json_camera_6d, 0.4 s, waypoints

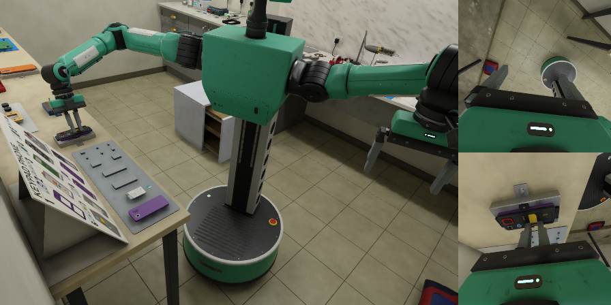R -584 -92 1088, 18 92 34, 73 -35 59, 14. L 336 46 554, -9 81 58, -90 -31 30, 110. Base. Camera 1521, 9 -81 -58
{"right": {"position": [-0.584, -0.092, 1.088], "rotation": [-0.665, -0.140, 0.733, 0.725, -0.354, 0.590], "gripper": 0.014}, "left": {"position": [0.336, 0.046, 0.554], "rotation": [-0.426, 0.500, -0.754, -0.901, -0.315, 0.300], "gripper": 0.110}, "base": [0.000, 0.000, 0.000]}

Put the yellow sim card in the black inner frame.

{"right": {"position": [-0.584, -0.092, 1.089], "rotation": [-0.666, -0.140, 0.733, 0.725, -0.353, 0.592], "gripper": 0.024}, "left": {"position": [0.336, 0.046, 0.554], "rotation": [-0.426, 0.499, -0.755, -0.901, -0.315, 0.300], "gripper": 0.110}, "base": [0.000, 0.000, 0.000]}
